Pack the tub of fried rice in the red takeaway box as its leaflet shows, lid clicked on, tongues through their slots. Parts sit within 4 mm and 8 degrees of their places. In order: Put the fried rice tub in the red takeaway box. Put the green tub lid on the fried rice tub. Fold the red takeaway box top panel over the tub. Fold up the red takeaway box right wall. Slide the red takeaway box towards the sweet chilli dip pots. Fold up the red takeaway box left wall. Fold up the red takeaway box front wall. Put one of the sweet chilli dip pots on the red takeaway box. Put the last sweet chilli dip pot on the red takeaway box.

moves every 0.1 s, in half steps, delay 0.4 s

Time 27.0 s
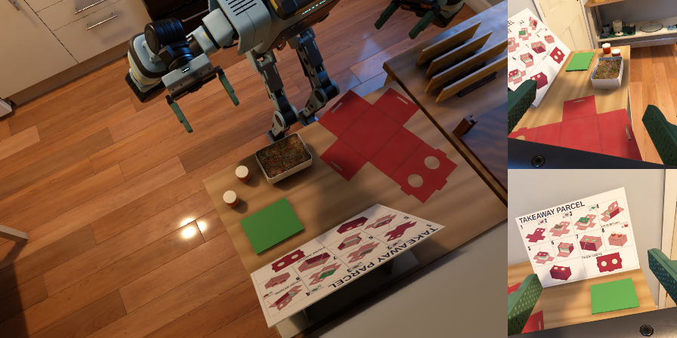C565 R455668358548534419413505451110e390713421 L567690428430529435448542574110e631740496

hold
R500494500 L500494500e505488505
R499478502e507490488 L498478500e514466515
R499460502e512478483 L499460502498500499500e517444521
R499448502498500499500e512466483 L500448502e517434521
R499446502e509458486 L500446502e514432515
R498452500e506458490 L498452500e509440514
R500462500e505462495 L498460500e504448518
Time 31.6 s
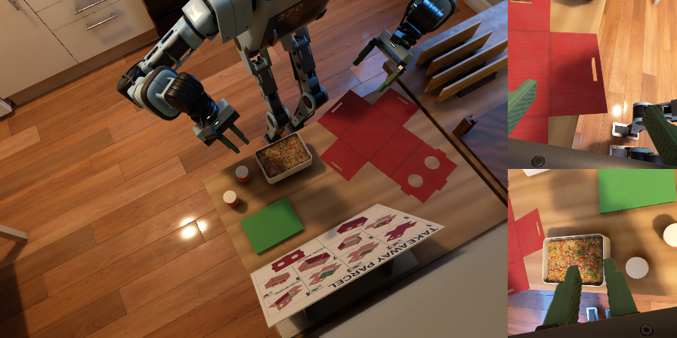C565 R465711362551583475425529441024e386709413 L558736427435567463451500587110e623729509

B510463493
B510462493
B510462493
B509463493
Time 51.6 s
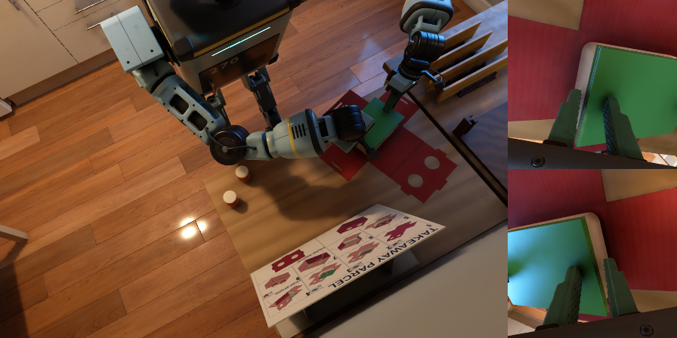C565 R548745380527592526434538435025e458710362 L574747404473592473434462436025e593687495

R500504498499500504496 L500504502
R498488499 L500488502
R497468497498494499500 L503464495500506498500
R498450499496488491500 L507446484495512495505
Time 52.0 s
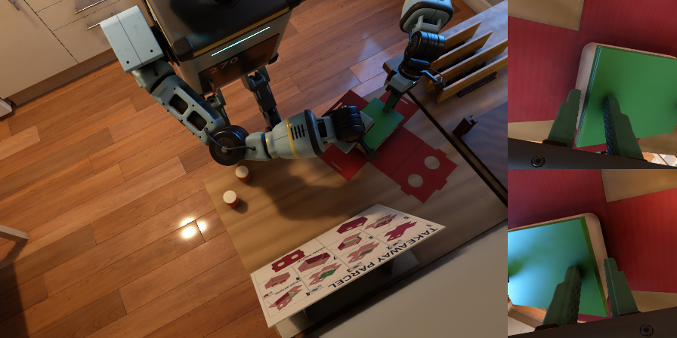C565 R548745380528592527435539435025e457711362 L574747404473592472434461436025e593687496

R496464501493482487500 L510454471490518492500
R499486502492476483500 L513472458486522493508
R499500504492474481500 L516484453484526493500
R499500502492476481497 L515488451482528492504e506508472
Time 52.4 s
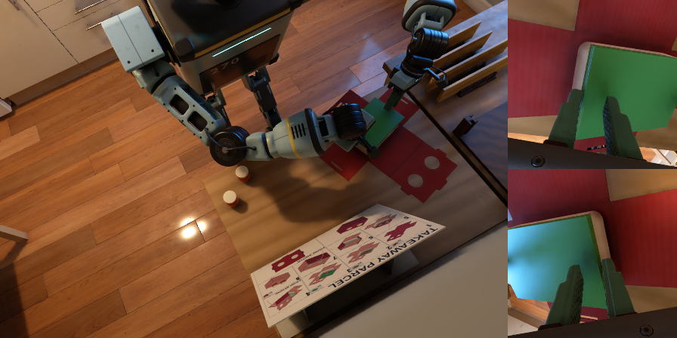C565 R548740380528592527437539433021e458709361 L575742403473592472432461438024e593687495

R497500505494476481500 L513488452482526492500
R497500505494474481500 L513488452482526492503
R499500504492474481500 L515492451482526494500
R499500502492474481500 L515496451482526494504
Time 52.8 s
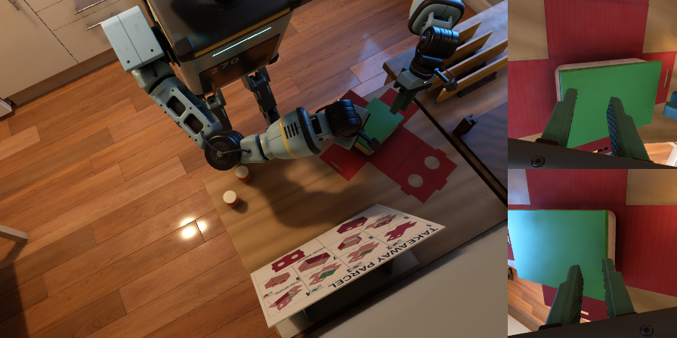C565 R548737381535590527455541421021e455709359 L577736394473591468420460455036e594689490

R499500504493474479500 L515498451482526492500
R497500505493474479496 L513498450482526492503
R497500505492474481500 L513502450482526492500
R497500505492474481500e485518499 L513504452484526491504
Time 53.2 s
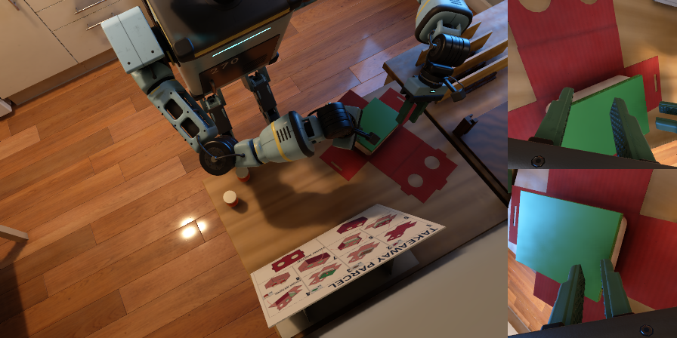C565 R547737381542586529474542413018e451712356 L580734385471588462412460475039e595691483

R497500505494474481500 L514506454484526491500
R497500505494474481500 L513508452482526492504
R497500503492476481500 L513510452482526492500
R497502505492476481500 L514514454482526492500
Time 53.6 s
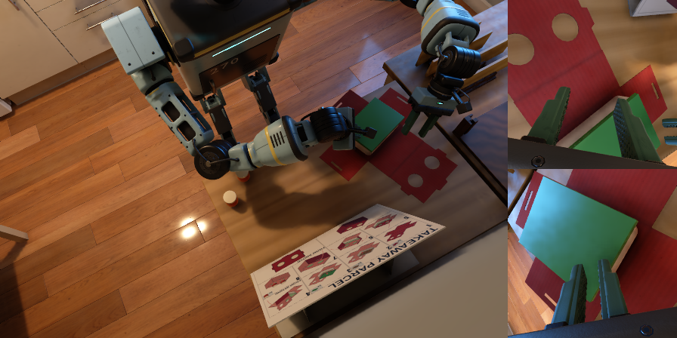C565 R547737382549581533501537407014e446715355 L584734372467584456407464502050e595695474

R497502505494474481500 L512516456482526494500
R497500505494474481500 L512518456482526494500
R497502505492474481500 L512520456482526492500
R497502505491474479500 L512522456482526492500
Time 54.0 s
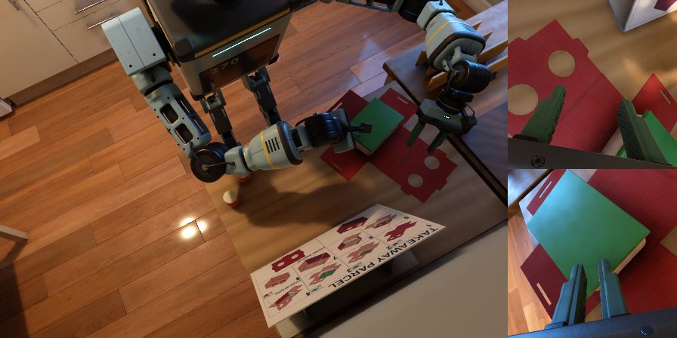C565 R546737383554575539524530408014e443718354 L587736362463580453407472525054e594699465

R497502505491474479500 L511526458482526492500
R497500505494474481500 L511528460482526492500
R497502505494476481500 L510528463482526492500
R495502505492476481500 L508528465484524491500
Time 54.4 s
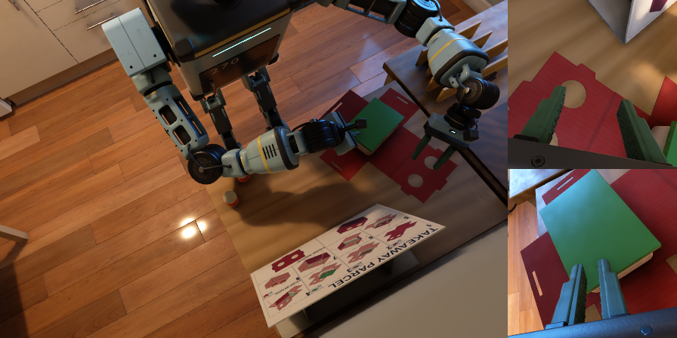C565 R545737384556570545543521412014e441721354 L589739353458576451412480544054e591703455

R497502503494480485500 L506524472486520493500
R499502502496486491500 L504516481491514496500
L504510491495506497500
L501502498498502499500
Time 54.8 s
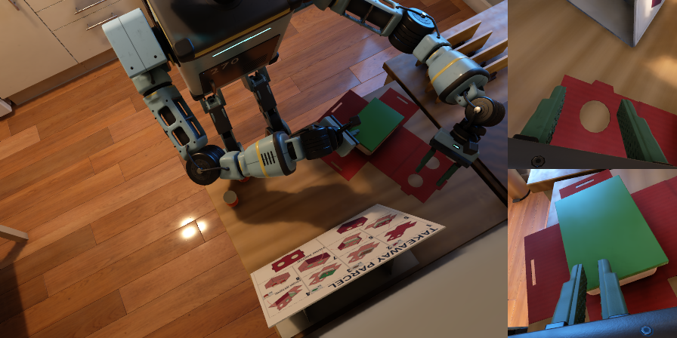C565 R545737385557564551562508422014e439723354 L592745345452572450423492563054e586706443

hold
hold
hold
hold
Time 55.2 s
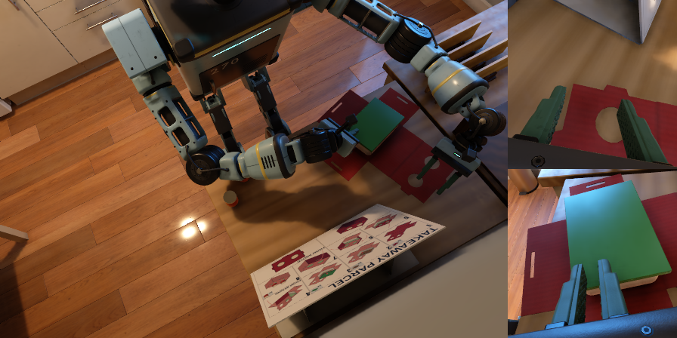C565 R544738386556562555570500429014e438724355 L593749340449571451430499571054e583706435

L500512498
L499524496
L497536495500502500500
L497540495
L497534497
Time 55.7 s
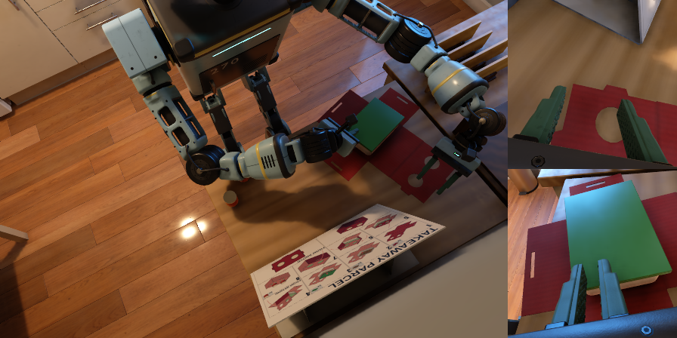C565 R544738386556562555570500429014e438723355 L593749340449571451430500571054e583706435

L498524500
L497512503
L494512508
L492512510
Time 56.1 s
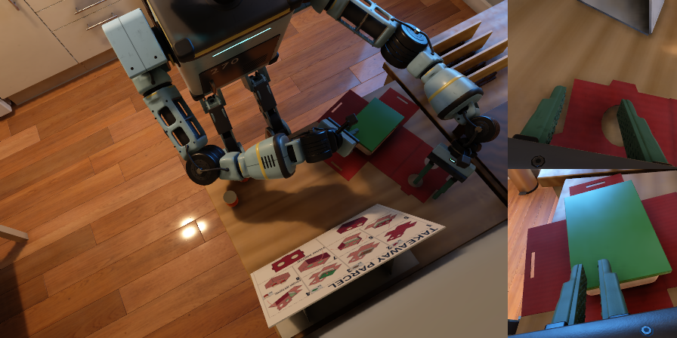C565 R544738386556562555570501429014e438723355 L592756339449571451431499572054e580708432

L490512511
hold
hold
hold
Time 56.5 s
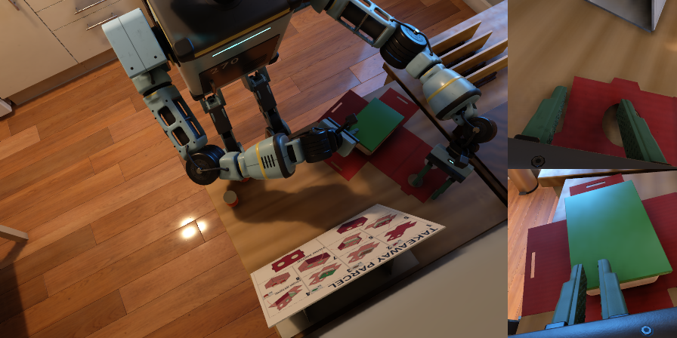C565 R544738386556562555570501429014e438723355 L592757339449570450430500572052e580709432

R504512509 L495506505
R508524515500498500500 L495502505
R505524513
R501516506 L497500503
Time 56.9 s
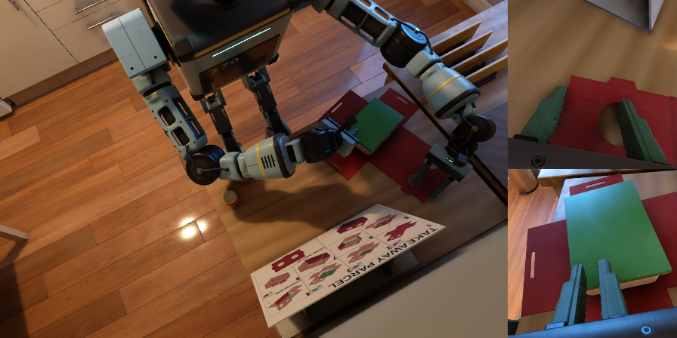C565 R544738386556562555570501429014e438724355 L591757340449570450430500572054e581710434

R500510500 L497496503
R500510498 L497492503
L497486505505502503500
L497478505505502505500
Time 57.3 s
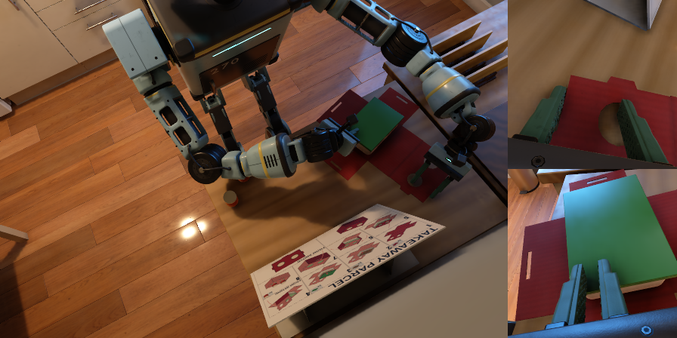C565 R545742389556562556571501429014e439725356 L591757341449570450430500572055e581710435

L493468506508502506500
L492462508508502506500
L492456510508502508500
L491452512511500510500
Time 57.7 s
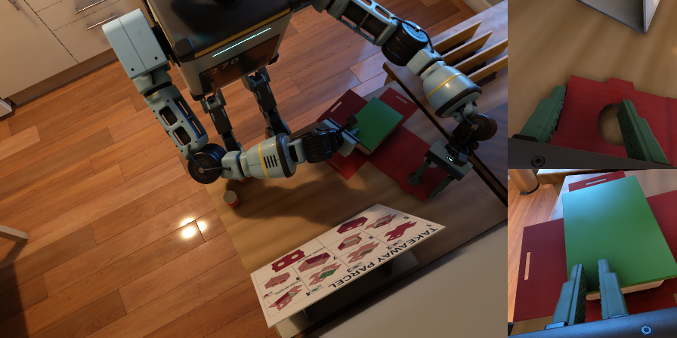C565 R545742388556561556571500429014e439725357 L590755341448571452431498572055e581709435

L487446515513500511500
L484442518512502509500
L479442523510502508500
L476440528508502508500
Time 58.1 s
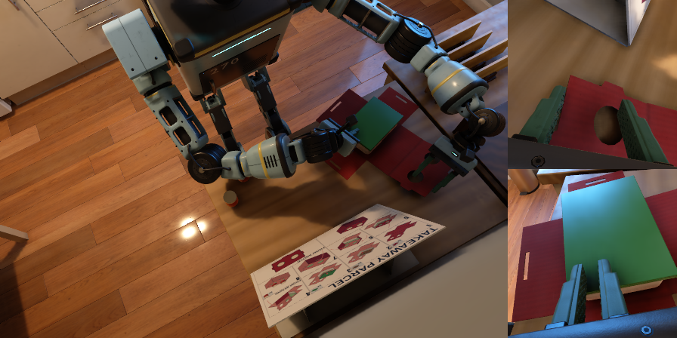C565 R545742388556561556571500429014e439725357 L589746342444570455431491572055e583706434

L472444531506500507500
L471446533503500503500
L469454544
L468458555500502498500
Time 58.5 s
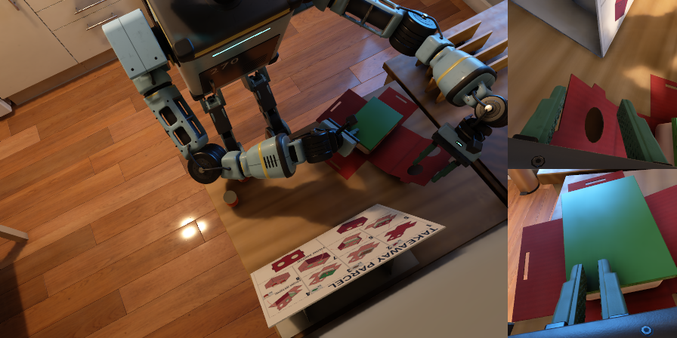C565 R545742388556561556571500429014e439725357 L585734346440570461432481571054e585702437

L472466564495502495500
L474472572492500492500
L475480580489500490500
L475484580487500489500e514476604
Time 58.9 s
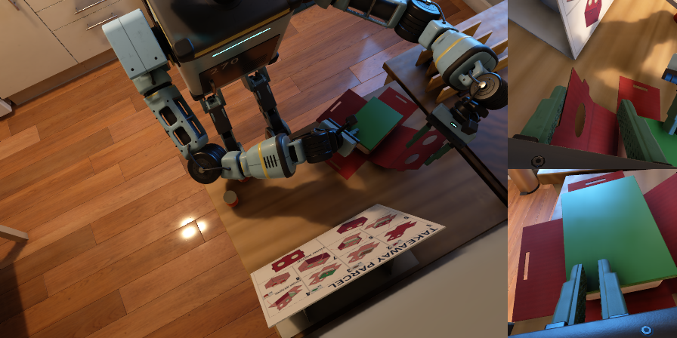C565 R545742388556561556571500429014e439725357 L579723355439569462432479570054e590700447

L472492576487502489500e507468603
L467496571487502489495
L459502563489502488500
L451508556489500490494
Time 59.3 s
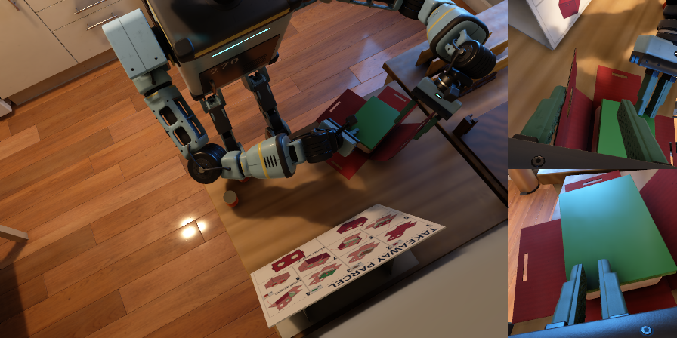C565 R545742388556561556571500429014e439726357 L572717371444570457431489571054e594698466

L449514553490500492500
L450520551492500492500
R498508500 L455528545492502492500
R498506500 L460534542492502492500
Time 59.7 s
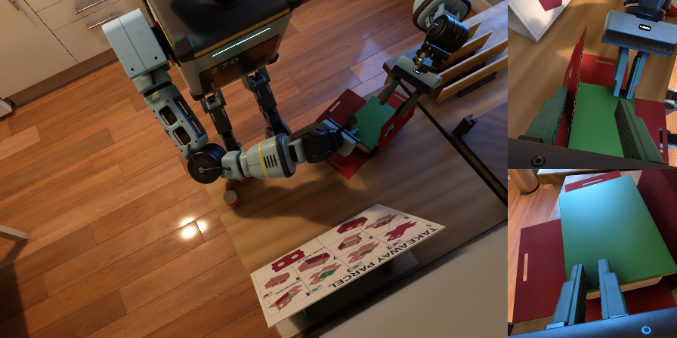C565 R545742388556561556571500429014e439725357 L564717386450571450431502572044e595691487

R500496498 L470534532492500492500
R497488495 L480530521492500494500
R479488478500500500500 L487532513495500495500
R460498460 L490534511497500497500
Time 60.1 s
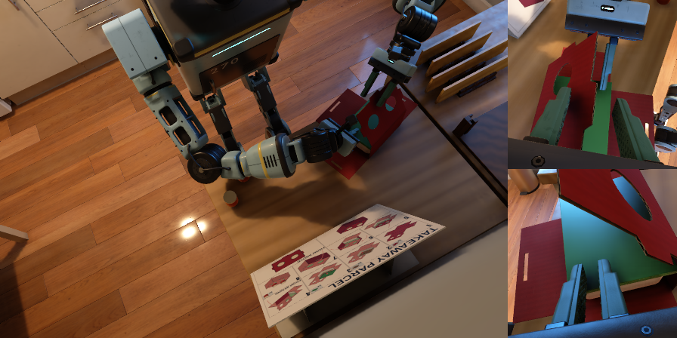C565 R545742389556561556571500429014e439725357 L555720395454570446431511572044e592682501

R458502459 L492538508497500497500
R470504466500500500510 L493538506
R481510453 L495534505
R489518433499500502517 L497528505
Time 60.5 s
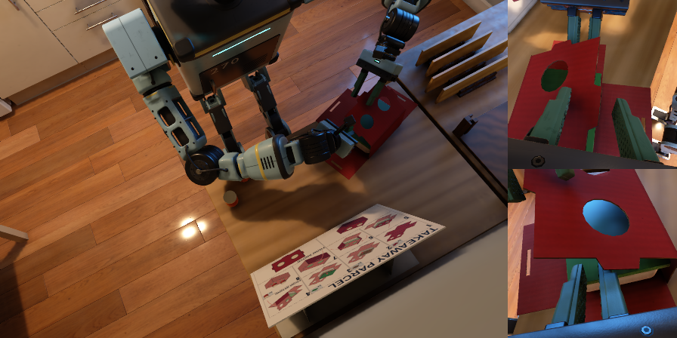C565 R542740385556562556571500429014e437725355 L550728401458569441432519571044e589676507

R506522421497500503500 L500522502
R522524425497500503509 L502518500
R524520443499500502500
R516514461499500502500 L500504500
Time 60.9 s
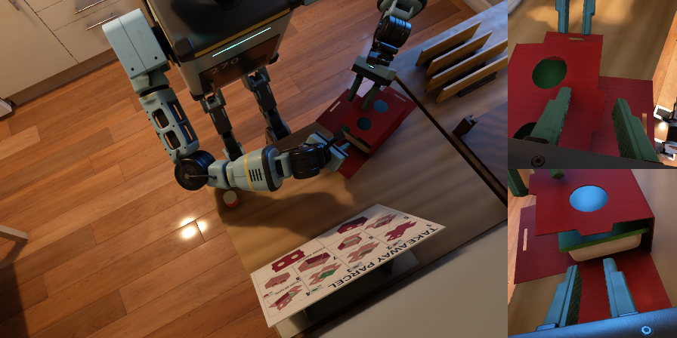C565 R536742375556562556571500429031e430725352 L548736403459569440432521571044e589677507

R508506480
hold
hold
R500500500
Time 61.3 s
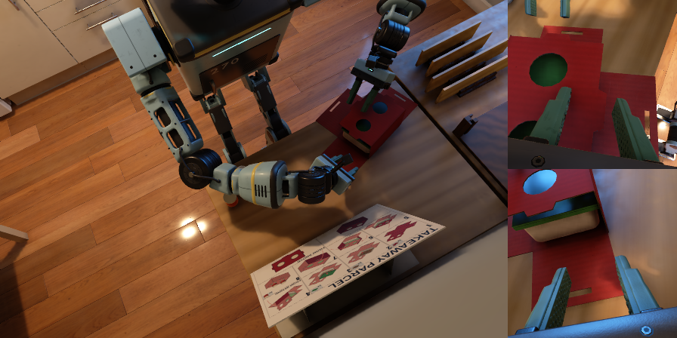C565 R540746361554564555571501429047e435721351 L548739403459569441432520571044e590678507

R500502500
R500512500 L502500500
R500524502500498500500 L503500497
R501534504 L503500497
R503538505500498500500 L503500497
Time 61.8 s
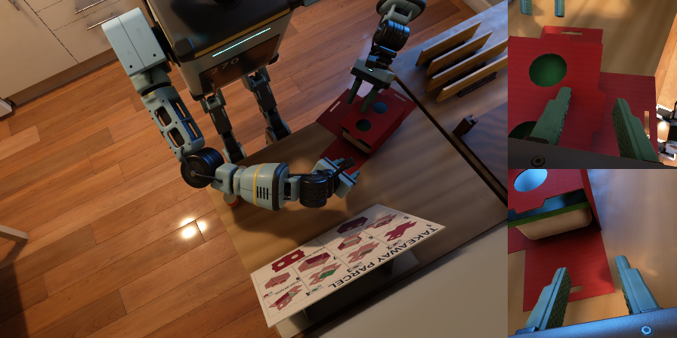C565 R540747359554564555571500429047e437719351 L548739403459569441432521571044e590678507

R501532504 L503498495
R500522502
R500512500 L501500498
hold
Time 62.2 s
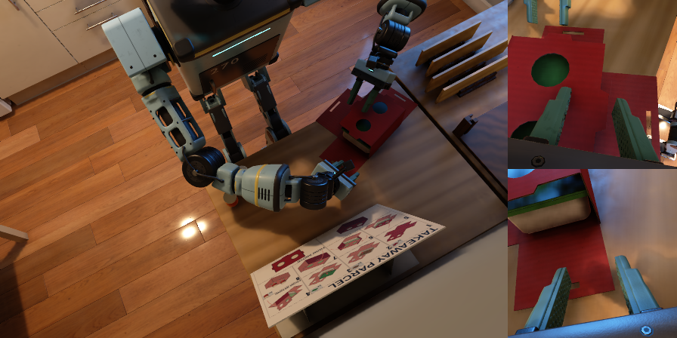C565 R540751360554564555571500430047e437721352 L549739402459569441432521571044e590678506

hold
R500508502500500502486
hold
hold
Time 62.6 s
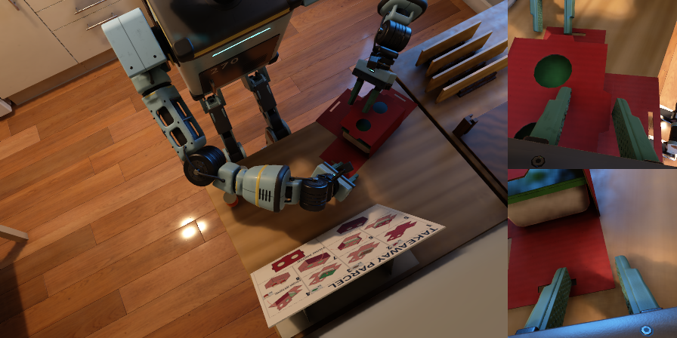C565 R541755360554564555572500430047e437722354 L549739401459569441432521571044e590679506

hold
hold
R500508502499500502494
hold
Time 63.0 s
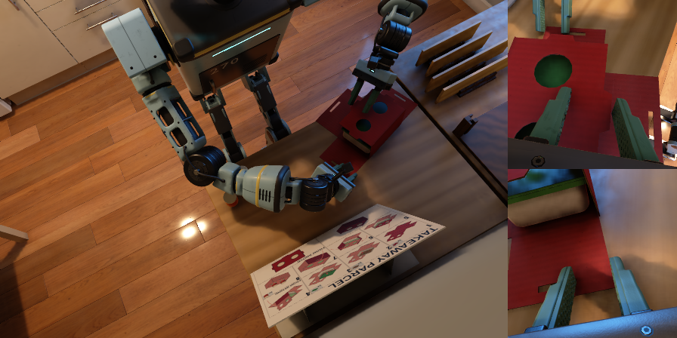C565 R541755360554564555572500430037e437722353 L549739401459569441432521571044e590679506

hold
R501498504489500513500
R503486503477500524500
R505474505474498529500
R508470506473498527500
R508470508473500527500
R511470510473500527500
R513468513473500525500
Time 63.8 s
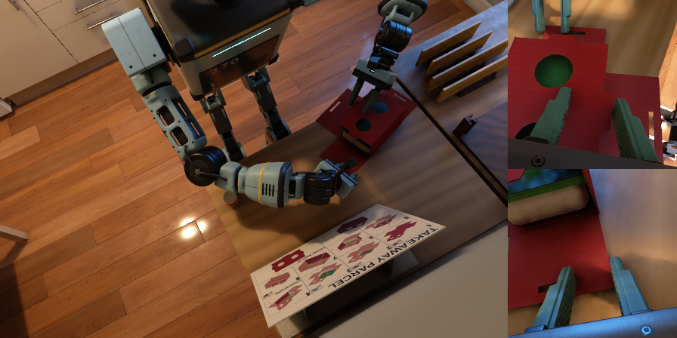C565 R541754360548573549572500430037e440718352 L549739401459569441432520571044e590679506

R516468517473500525500
R519470520473500527500
R521474520475500524510
R513484513485500514500
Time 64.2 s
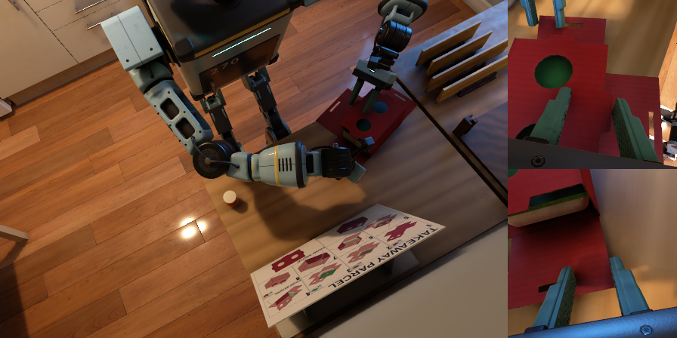C565 R542748362530590532572501431037e449706352 L549739401459569441432521571044e590679506

R503494505
R500500498
R495500495501500498500
R475500481512500489500e456528461
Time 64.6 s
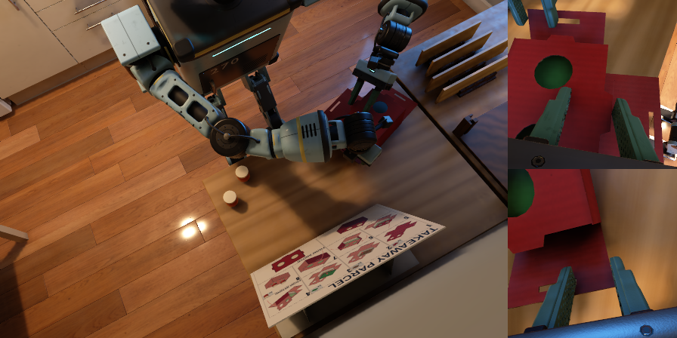C565 R546742366511599512572500431044e463694360 L549739401459569441432521571044e590679506

R451500464524500478500
R432514456529500473500
R430532465529500473500
R448550489529500473500
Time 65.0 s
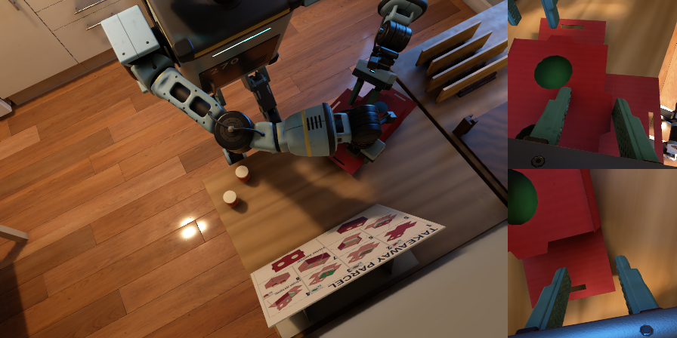C565 R547741366510599510572500431047e464693361 L549739401459569441432521571044e590679506

R472558513527500473500
R490546529527500475500
R502522534527500475500
R511490528522500480500
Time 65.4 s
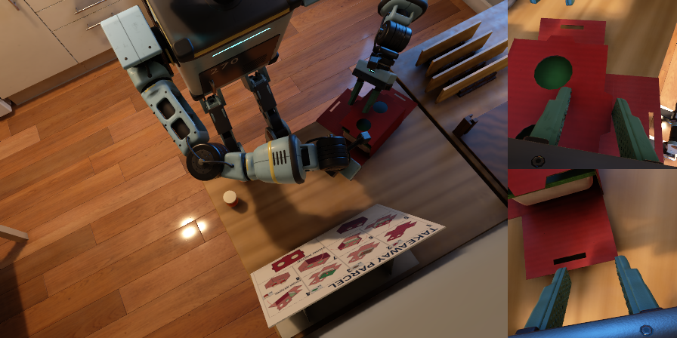C565 R534744358528592528572500430047e442706347 L549739401459569441432521571044e590679506

R515466521513500487500
R520456522506498492500
R522460524
R529468528
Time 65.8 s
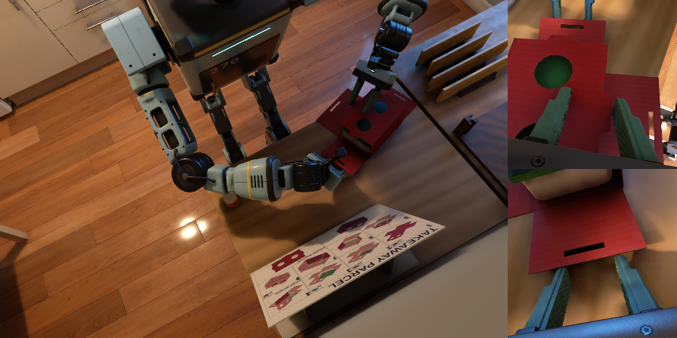C565 R530753362543579544572500430047e430720348 L549739401459569441432521571044e590679506

R534478533
R535486535
R532490534
R520496522
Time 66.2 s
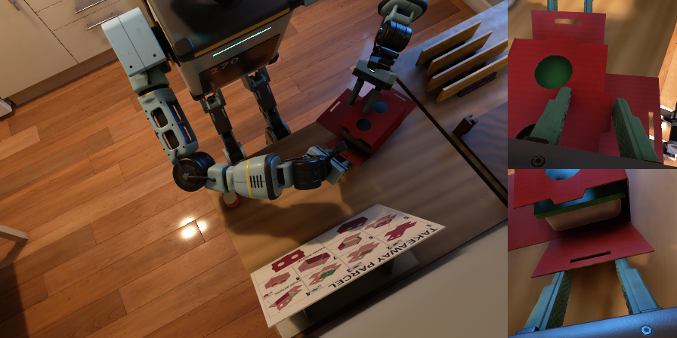C565 R534746367549570551572500431047e431720349 L549739401459569441432521571044e590679506

hold
hold
hold
hold
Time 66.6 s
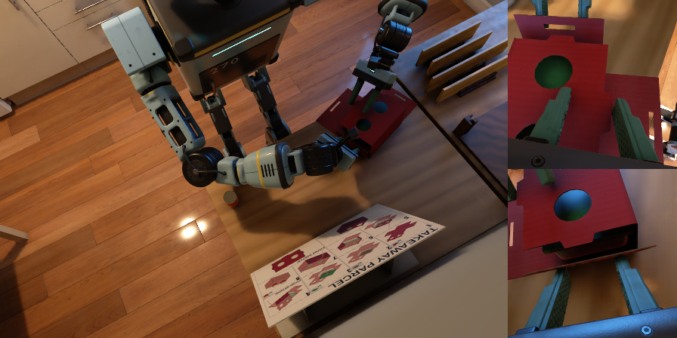C565 R541741374549571551572500431047e439718351 L549739401459569441432521571044e590679506

R505500503 L502500500
R505500505 L505502497
R508500506
R508500508
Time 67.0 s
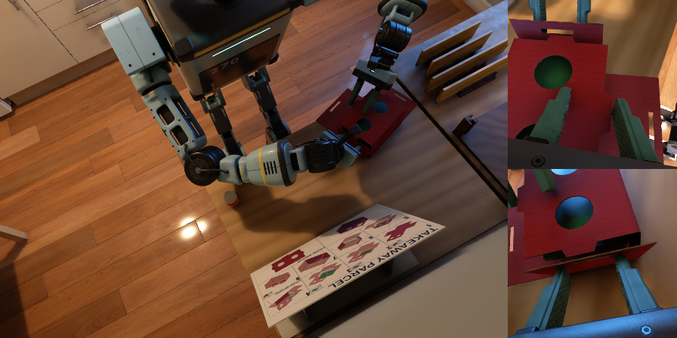C565 R542741376549571551572500431047e439718352 L549739401459569441432521571044e590679506

R511500510
R511500510
L500500500
hold
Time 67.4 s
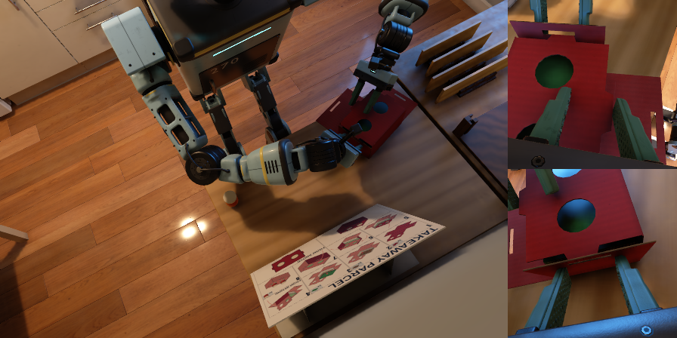C565 R543741377549571551572500431047e440718352 L550739401459569441432520571044e590679506

hold
R500500502
R503500503 L501500498
hold
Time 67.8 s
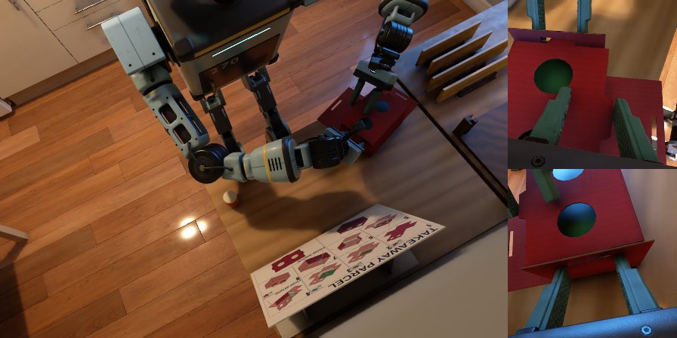C565 R545741379549571551572500431047e442717353 L550739401459569441432520571044e590679506

R503500503
R503500503
hold
hold
hold
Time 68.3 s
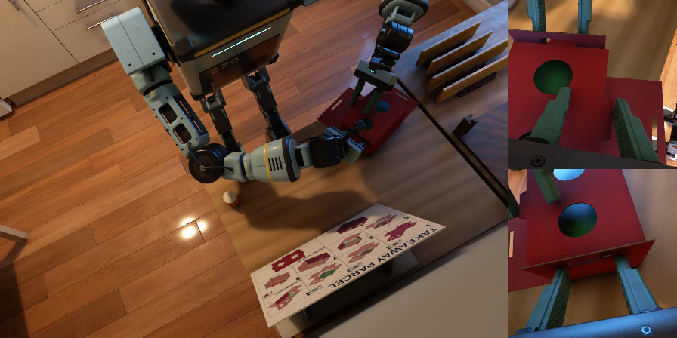C565 R545741379549571551572500431047e442717353 L550739401459569441432520571044e590680506

R502500501
L502500500
R503500503
R503500503
hold
R502500501
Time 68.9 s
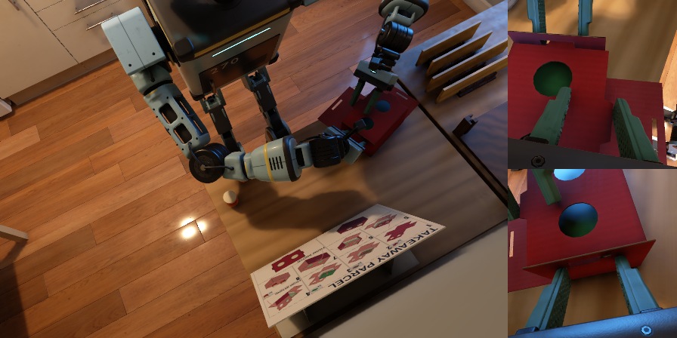C565 R545741380549571551572500431047e443717353 L550739401459569441432521571044e590680506

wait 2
L501500498
L503500497
L505500495
hold
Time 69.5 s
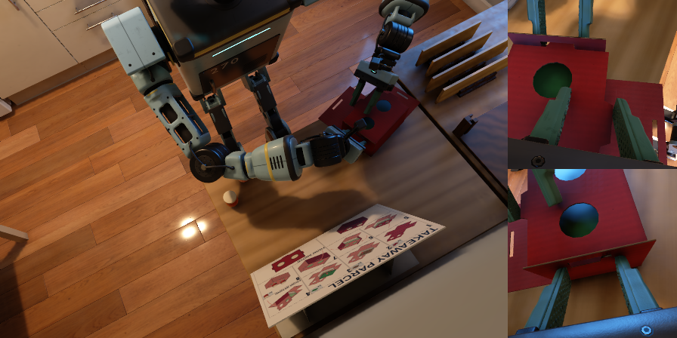C565 R546741380549571551572500431047e443717354 L550739401459569441432520571044e590680505

R502500501
R505500503
R505500505
hold
